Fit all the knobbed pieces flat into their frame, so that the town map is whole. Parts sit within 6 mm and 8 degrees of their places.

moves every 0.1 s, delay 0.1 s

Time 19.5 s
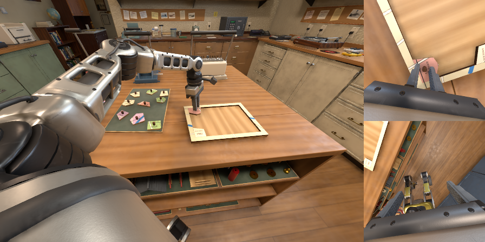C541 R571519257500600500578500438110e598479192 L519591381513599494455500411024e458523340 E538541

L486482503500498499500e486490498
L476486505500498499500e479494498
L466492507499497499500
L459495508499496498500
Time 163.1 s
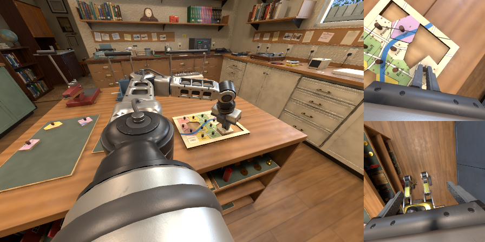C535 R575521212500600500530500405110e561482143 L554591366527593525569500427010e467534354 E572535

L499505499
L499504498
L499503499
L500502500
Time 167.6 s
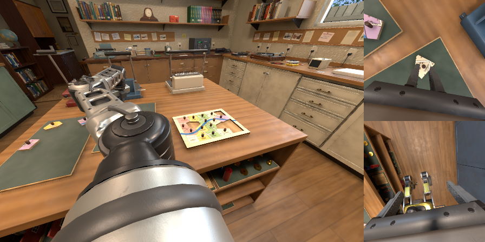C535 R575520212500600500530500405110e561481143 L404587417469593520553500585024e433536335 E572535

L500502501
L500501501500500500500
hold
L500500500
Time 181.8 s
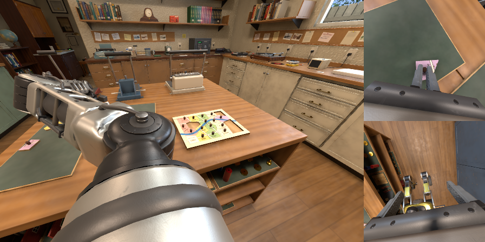C535 R575521212500600500530500405110e561481143 L413595366541588474447499415010e420528317 E572535

L500496500
L500491500
L503486501500499500500
L507482502
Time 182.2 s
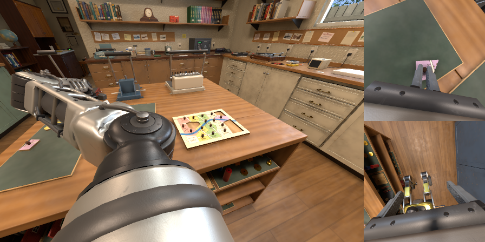C535 R575521212500600500530500405110e561482143 L413592366541588474447499415010e420527317 E572535

L516481504500498500500
L525483508500497500500
L536487511500496499500
L545490513500495499500e503487501
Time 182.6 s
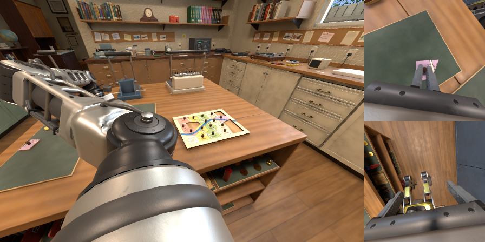C535 R575521212500600500530500405110e561481143 L422584369541588476450499413010e420521315 E572535

L549494515500494500500e505487504
L551498516500494500500
L551500516500494499500
L551500516500494499500
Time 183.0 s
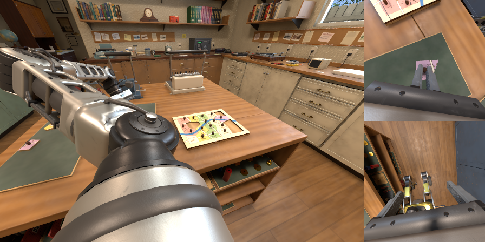C535 R575521212500600500530500405110e561481143 L444582375543588479458499409010e422516316 E572535

L551500516500494500500
L551500515501494500500
L551500515501494500500
L550500516500494500500
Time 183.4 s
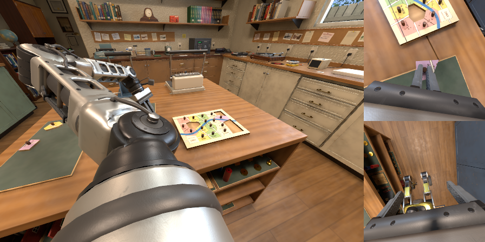C535 R575521212500600500530500405110e561481143 L467582382545588484467499406010e426514322 E572535

L550500516500494499500
L551500516500493499500
L551500516500493500500
L551500515501494500500
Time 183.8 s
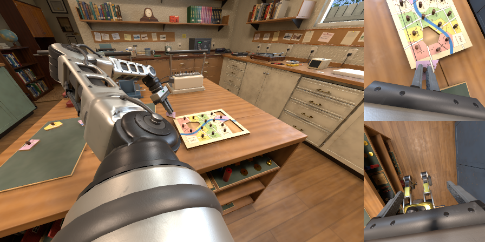C535 R575521212500600500530500405110e561482143 L490583389547587487476499403010e433515332 E572535

L550500515501494500500
L550500516500494500500
L551500516500494499500
L551500516500494499500
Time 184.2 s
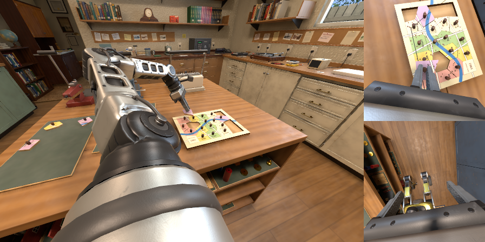C535 R575521212500600500530500405110e561481143 L512583396547588492485499401010e444517342 E572535

L551499516501494500500
L551500515501494500500
L550500515500493500500
L549500516500493500500
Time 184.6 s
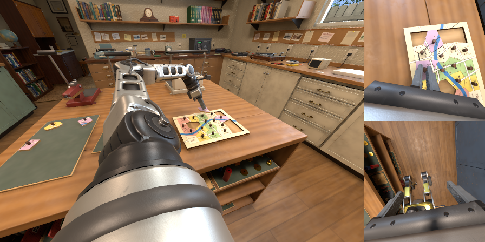C535 R575521212500600500530500405110e561481143 L535583403548588496494499400010e458526351 E572535

L545502514501495500500
L539504512501496500500
L529504510501496499500
L520505507
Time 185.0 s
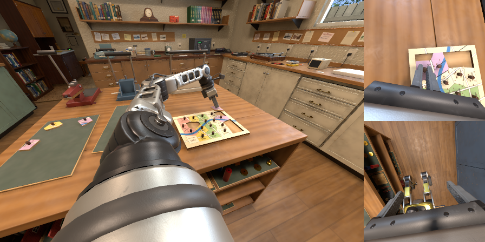C535 R575521212500600500530500405110e561481143 L554584408548588500502499400010e476539355 E572535

L511506504500499500500
L506506502500499500500
L502505501
L501504500
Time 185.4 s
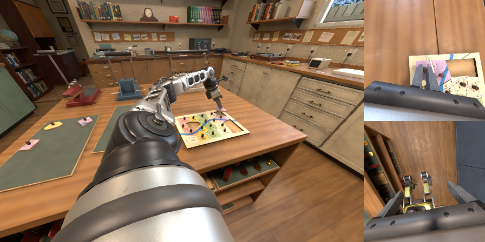C535 R575521212500600500530500405110e561481143 L558586410549587502504499400010e483542356 E572535

hold
hold
hold
L499504500
L499508500
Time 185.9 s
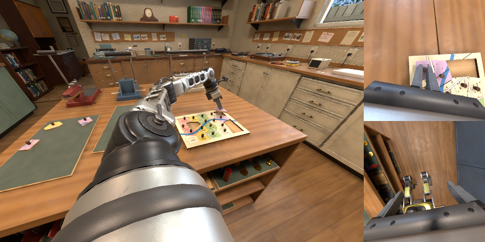C535 R575521212500600500530500405110e561481143 L558587410549587501504499400010e483543356 E572535

L500510500501501500500
L500510500
L500509500
L500507500
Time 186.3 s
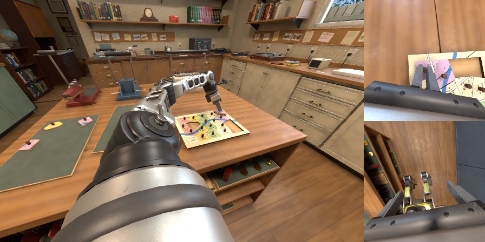C535 R575521212500600500530500405110e561481143 L558591410549587502503500400010e483544355 E572535

L500506500
L501504500
L501503500
L500502500
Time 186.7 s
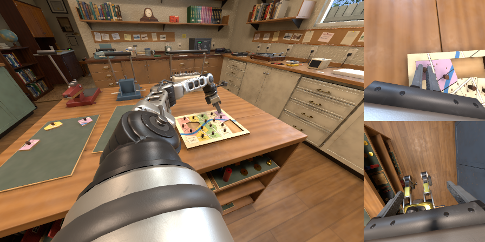C535 R575521212500600500530500405110e561481143 L558594410549587502503500400010e483545355 E572535

hold
hold
L500500501500500500514
hold
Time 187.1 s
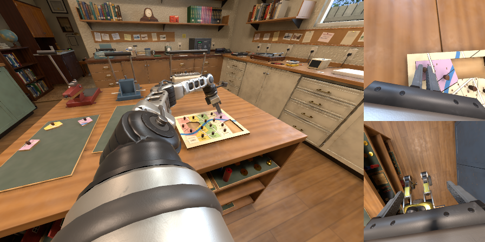C535 R575521212500600500530500405110e561482143 L558594410549587502503500400010e483545355 E572535

L500500500
hold
L500498500
L500494500
L498488500500501500500
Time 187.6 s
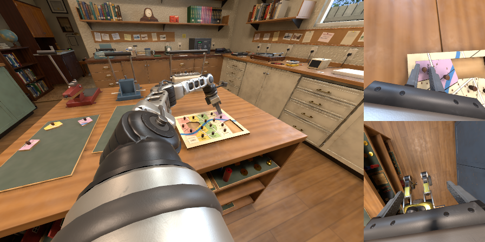C535 R575521212500600500530500405110e561481143 L558594410549587502503500400024e483545355 E572535

L496483500500503501500
L489483499500508501500
L479488498500515501500
L468494497500522501500
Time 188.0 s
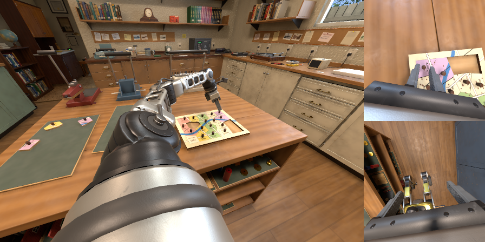C535 R575521212500600500530500405110e561481143 L556588410548588499497500400024e483543356 E572535

L458498496500529502500
L450500496500534503500
L448501495501537503500
L446501495502538503500
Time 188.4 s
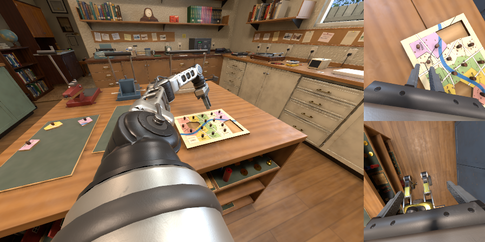C535 R575521212500600500530500405110e561481143 L538586409541589480457500410024e482541356 E572535

L445501496502538503500
L445501497502538502500
L445501497502538502500
L444501498502538502500
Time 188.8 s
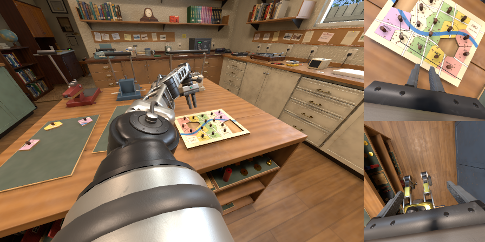C535 R575521212500600500530500405110e561481143 L514586407522591465415501448024e486538356 E572535

L444501499503538502500
L443500500503538502500
L443500501503538501500
L445500501503538500500
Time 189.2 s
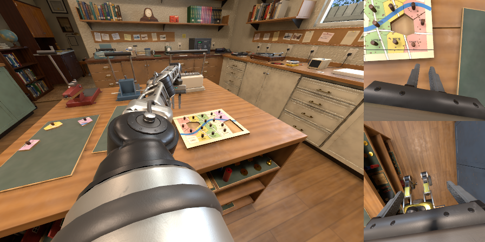C535 R575521212500600500530500405110e561482143 L489586407499593462400500503024e480537356 E572535

L446500502503538499500
L446500502503537499500e458478488
L446500502502537499500e463480486
L447500502502538498500e464481483
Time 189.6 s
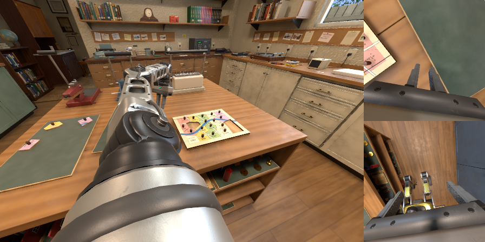C535 R575521212500600500530500405110e561481143 L465586407480594473418499557024e461530352 E572535

L447500503502538498500
L447500502501537498500
L448500502501537498500
L452499503501535497500
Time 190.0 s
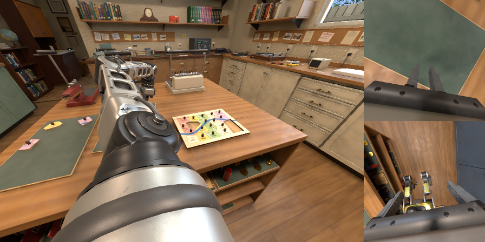C535 R575520212500600500530500405110e561481143 L441586408472595489462500592024e446522344 E572535

L458499503500532498500
L466500502500526499500
L475500501500519499500
L484500500500512499500
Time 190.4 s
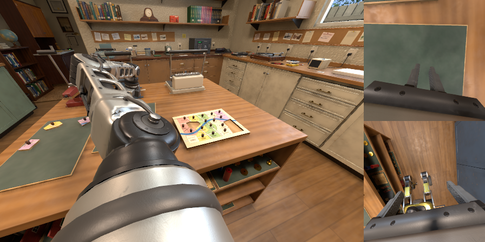C535 R575520212500600500530500405110e561481143 L423586409474596503508500600024e437520337 E572535

L492500500500506500500
L497500500500503500500
hold
hold
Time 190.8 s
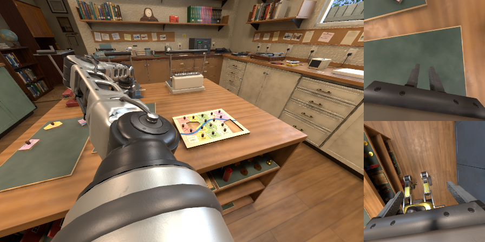C535 R575520212500600500530500405110e561481143 L418586409475597506521499598024e435521335 E572535

L500500501
hold
L500500500
B498500500
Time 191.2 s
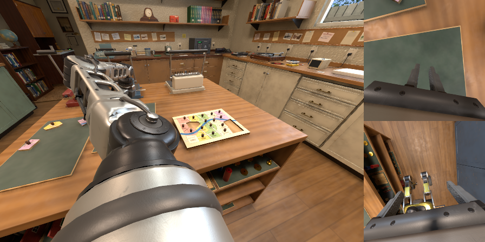C535 R575520212500600500530500405110e561481143 L418586410475597506521499598024e435521335 E572535

B491500500
B480500500
B469500500
B460500500
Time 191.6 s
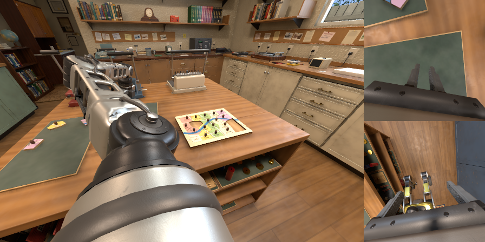C535 R575520212500600500530500405110e562481143 L418586409475597506521499598024e436521335 E572535

B453500500
B446500500
B441500501
B437500501
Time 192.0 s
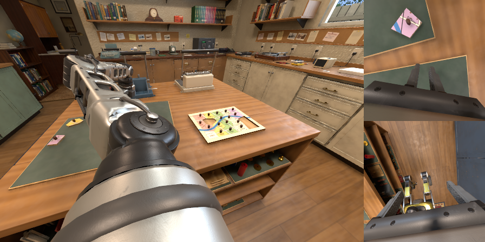C535 R575520212500600500530500405110e564481144 L418586410475597506521499598024e438521336 E572535

B434500500
B434500500
B435500500
B438500500
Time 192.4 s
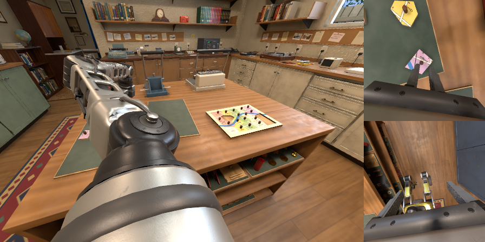C535 R575520212500600500530500405110e564481144 L418586410475597506521499598024e438521336 E572535

B442500500
B447500501
B454500501
B463500500
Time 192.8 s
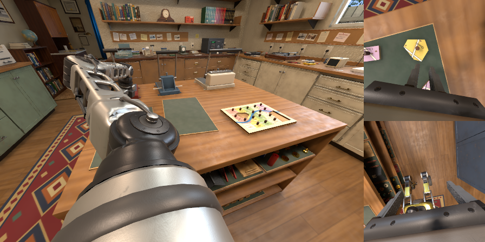C535 R575520212500600500530500405110e563481143 L418586410475597506521499598024e438521336 E572535

B472500500
B482500500
B492500500
hold
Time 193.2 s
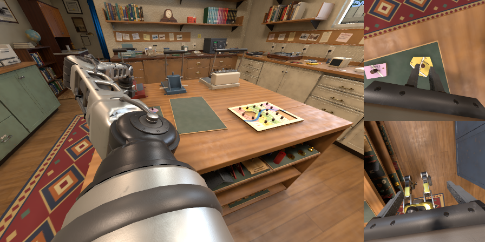C535 R575520212500600500530500405110e561481143 L418586410475597506521499598024e436521335 E572535

hold
hold
hold
hold
hold
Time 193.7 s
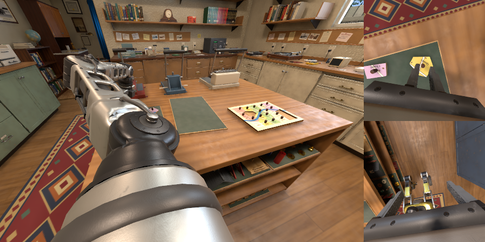C535 R575520212500600500530500405110e561481143 L418586410475597506521499598024e435521335 E572535

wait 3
L499507499
L499514499
L499517499499500500500
L499516499
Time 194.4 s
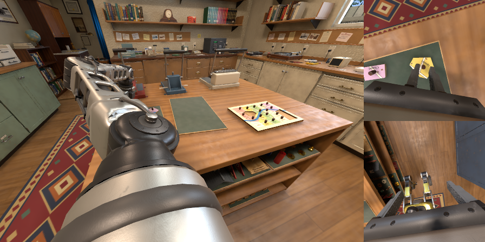C535 R575520212500600500530500405110e561481143 L417589409475597506521499598024e435522335 E572535

L500512500
L500507500500500501476
L500504500
hold
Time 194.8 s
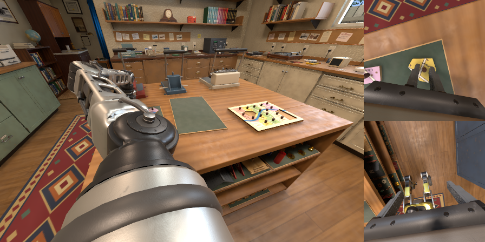C535 R575520212500600500530500405110e561481143 L417595409475597505521500598022e435525336 E572535

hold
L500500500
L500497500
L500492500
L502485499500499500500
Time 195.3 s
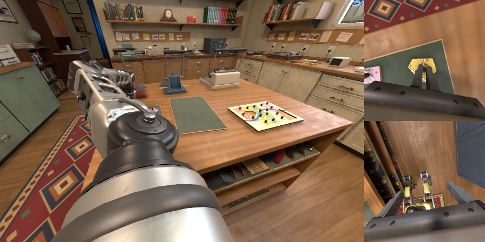C535 R575520212500600500530500405110e561481143 L417594409474597505521500598010e435524336 E572535

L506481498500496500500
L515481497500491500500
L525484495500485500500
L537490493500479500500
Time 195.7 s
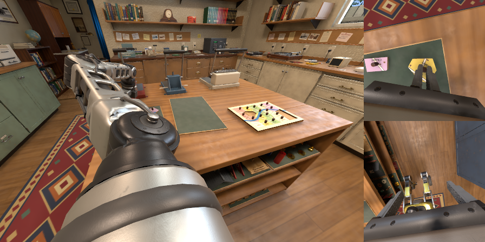C535 R575520212500600500530500405110e561481143 L422586408474597503511500599010e435521335 E572535

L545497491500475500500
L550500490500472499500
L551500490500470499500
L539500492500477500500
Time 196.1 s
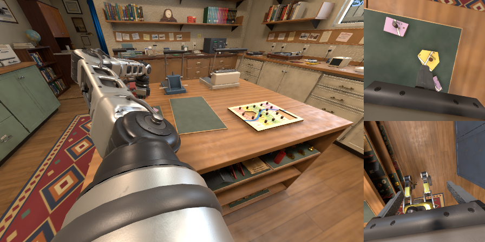C535 R575520212500600500530500405110e561481143 L442584404475597493472500596000e439518338 E572535

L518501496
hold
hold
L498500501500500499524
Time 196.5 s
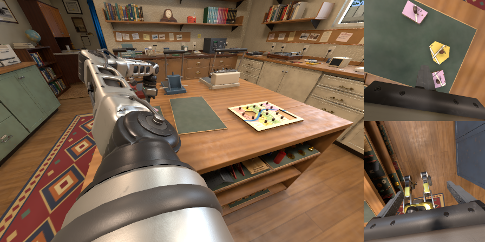C535 R575520212500600500530500405110e561481143 L450584402476597489458500591000e442518340 E572535

L494501501501499498500
L485502502502498496500
L478503503503497494500
L478505504503497494500
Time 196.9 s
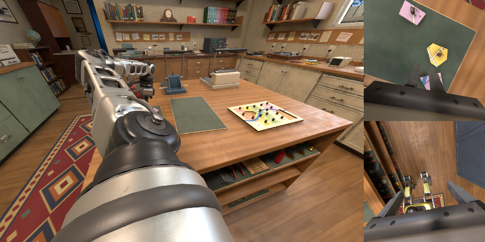C535 R575520212500600500530500405110e561481143 L445585403481598491456500590024e440519339 E572535

L482506503502497495500
L489506502501498497500
L494505501
L498503501501500499500
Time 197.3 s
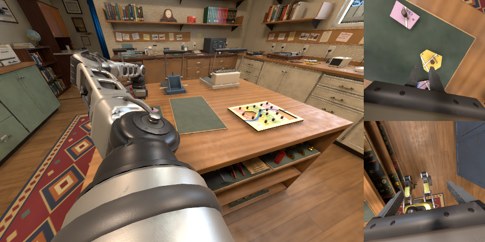C535 R575520212500600500530500405110e561481143 L439588404487599493453500588024e438520337 E572535

L500501500
hold
hold
hold
L497495501500502501500
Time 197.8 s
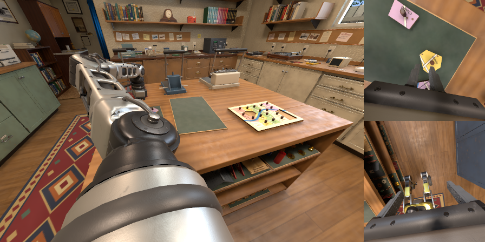C535 R575520212500600500530500405110e561481143 L438588404488599494453500588024e437521337 E572535

L495491503500505501500
L490495505500509500500
L487503506499512500500
L490506505499509500500
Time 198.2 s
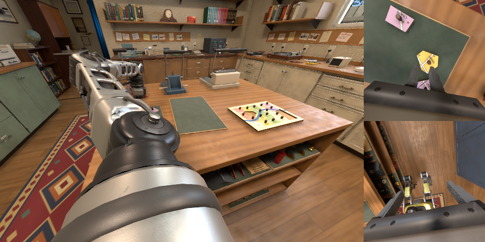C535 R575520212500600500530500405110e561481143 L436586406487599495460500592024e437520337 E572535

L495505503500505500500
L497503501
hold
hold
